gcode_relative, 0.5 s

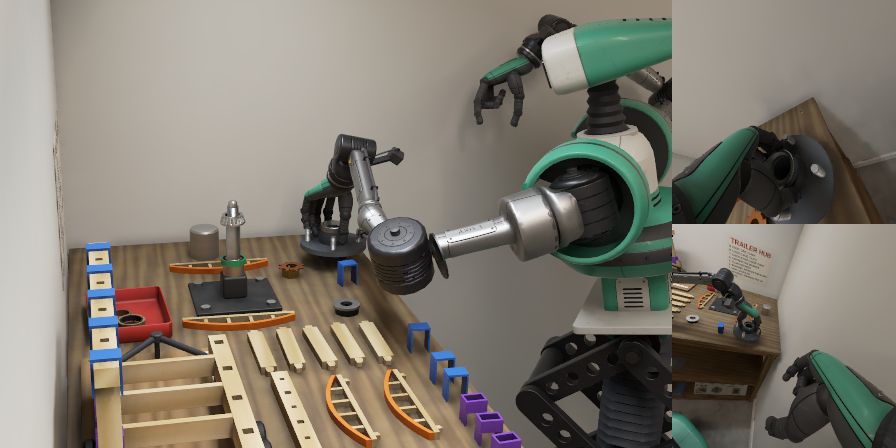R 331 -262 1126, -6 25 -97, 97 25 0, 36, tips 15 11 125, 15 82 126, 7 44 74, -10 40 66, -22 39 59. L 572 22 921, -1 0 -100, -79 62 1, 46, tips 16 -18 125, 21 -79 125, 3 -79 125, -13 -72 122, -27 -83 109. Base. Camera -154 1719 1541, 37 -88 -31, -92 -40 2

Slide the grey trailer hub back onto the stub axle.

T1 G91 G1 X0.0 Y0.0 Z0.0 A0.0 B0.0 C0.0 S36.7
T2 G91 G1 X-0.8 Y0.5 Z6.0 A0.0 B0.0 C0.0 S31.5
